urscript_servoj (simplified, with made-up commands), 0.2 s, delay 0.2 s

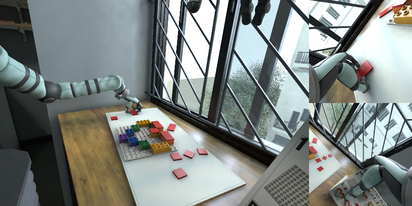R joints 129 79 -79 118 -119 102 -143, 469 -170 403, 0 0 -100, 100 0 0, 81, tips 13 -10 103, 18 89 104, 3 90 105. L joints 32 47 -2 76 69 -72 14, 595 441 7, 0 1 -100, -100 9 0, 18, tips 14 -18 91, 14 -61 91, 6 -36 63. Torso joints 187. Camera 296 -316 356, 47 82 -33, 88 -48 5
right: servoj([2.2447, 1.3727, -1.3729, 2.0631, -2.0796, 1.7786, -2.4904])
right: rq_move(0)
right: set_thumb([0.013, -0.010, 0.103])
right: set_index([0.018, 0.089, 0.104])
right: set_middle([0.003, 0.090, 0.105])
left: servoj([0.5629, 0.8154, -0.0319, 1.3179, 1.1965, -1.2541, 0.2425])
left: rq_move(197)
left: set_thumb([0.014, -0.018, 0.091])
left: set_index([0.014, -0.061, 0.091])
left: set_middle([0.006, -0.036, 0.063])
set_torso([0.187])

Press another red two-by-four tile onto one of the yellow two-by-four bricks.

right: servoj([2.2448, 1.3721, -1.3730, 2.0622, -2.0796, 1.7788, -2.4908])
left: servoj([0.5634, 0.8139, -0.0334, 1.3159, 1.1954, -1.2538, 0.2425])
left: rq_move(250)
left: set_thumb([0.014, -0.021, 0.089])
left: set_index([0.014, -0.055, 0.090])
left: set_middle([0.006, -0.036, 0.059])
